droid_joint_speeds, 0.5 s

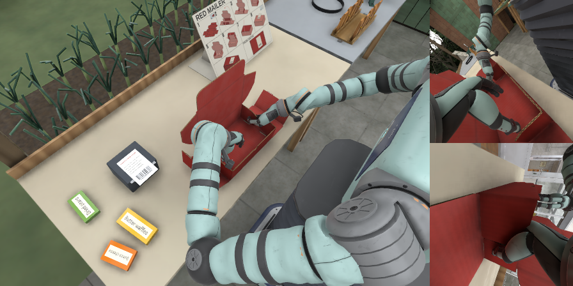R joints 19 44 -50 106 24 -28 -30, 445 -121 37, 76 -3 -65, 4 100 1, 0, tips 13 33 104, 18 42 105, 4 43 105. L joints 37 39 -43 104 98 -83 -17, 391 79 103, 1 0 -100, 4 100 0, 65, tips 12 -1 105, 18 -78 106, 4 -79 106. Torso joints 305. Base. Camera 166 457 829, 33 -42 -84, -76 -65 3

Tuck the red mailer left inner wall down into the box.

[-0.01, 0.00, 0.00, 0.01, -0.02, 0.02, -0.01, 1.00, 0.000, 0.000, 0.000, 0.000, 0.000, 0.000, 0.000, 0.000, 0.000, -0.08, 0.37, 0.37, 0.04, 0.51, -0.03, -0.21, 0.19, 0.000, 0.015, -0.002, 0.000, -0.008, -0.002, 0.000, 0.000, 0.000, -0.001, 0.000, 0.000, 0.000]
